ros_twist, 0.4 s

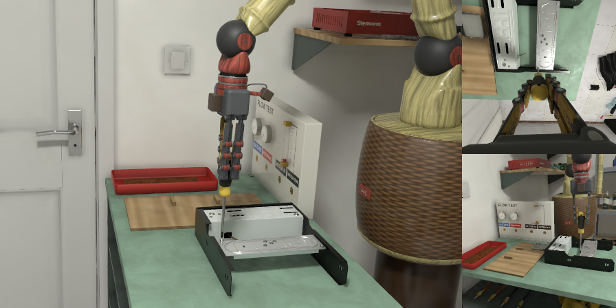R 642 159 237, 3 3 -100, -9 100 3, 31. Camera 976 1344 620, -27 -92 -27, -96 26 5

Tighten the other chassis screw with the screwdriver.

twist: {linear: {x: 0.002, y: -0.001, z: 0.001}, angular: {x: 0.00, y: 0.01, z: 2.18}}
gripper: {position: 0.022}
